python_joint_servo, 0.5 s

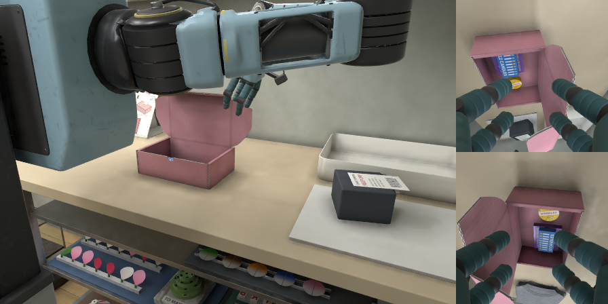R joints 105 66 -95 116 -73 70 48, 459 -170 1079, 17 40 -90, -98 1 -19, 40, tips 19 -28 131, 19 28 131, -19 28 131, -19 -28 131. L joints 123 60 -119 102 -53 65 27, 495 190 1091, 11 -50 -86, 99 -4 15, 36, tips 19 26 131, 19 -26 131, -19 -26 131, -19 26 131. Torso joints 726. Base. Camera -280 -493 1223, 85 40 -33, 43 -90 1
right.servo_j([1.835, 1.147, -1.666, 2.025, -1.278, 1.217, 0.830])
right.gripper.move(0.040)
right.move_thumb(0.019, -0.028, 0.131)
right.move_index(0.019, 0.028, 0.131)
right.move_middle(-0.019, 0.028, 0.131)
right.move_ring(-0.019, -0.028, 0.131)
left.servo_j([2.143, 1.051, -2.071, 1.779, -0.932, 1.126, 0.474])
left.gripper.move(0.036)
left.move_thumb(0.019, 0.026, 0.131)
left.move_index(0.019, -0.026, 0.131)
left.move_middle(-0.019, -0.026, 0.131)
left.move_ring(-0.019, 0.026, 0.131)
torso.move(0.726)
base.move(0.000, 0.000, 0.000)

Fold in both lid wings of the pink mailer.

right.servo_j([1.610, 0.838, -1.585, 1.195, -0.854, 1.432, 0.213])
right.move_middle(-0.019, 0.029, 0.131)
right.move_ring(-0.019, -0.027, 0.131)
left.servo_j([1.824, 0.772, -1.960, 1.141, -0.602, 1.367, 0.084])
